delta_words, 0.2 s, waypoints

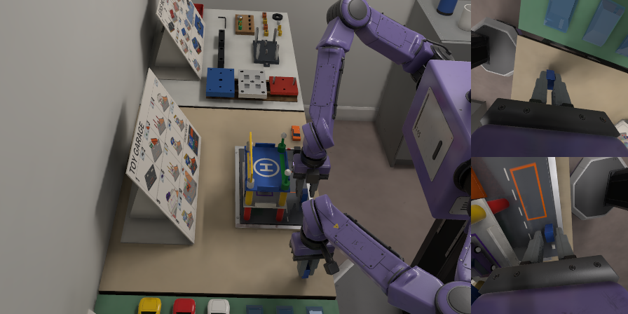R 254 1007 917, 0 100 -1, 100 0 0, 28. L 232 1020 669, 0 100 0, -99 0 -14, 15. Base. Camera 1058, 4 69 72, 100 -6 0

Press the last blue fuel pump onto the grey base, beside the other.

R up 54 away 1 L right 3 up 29 away 34 cw 2 close 15 B500500500
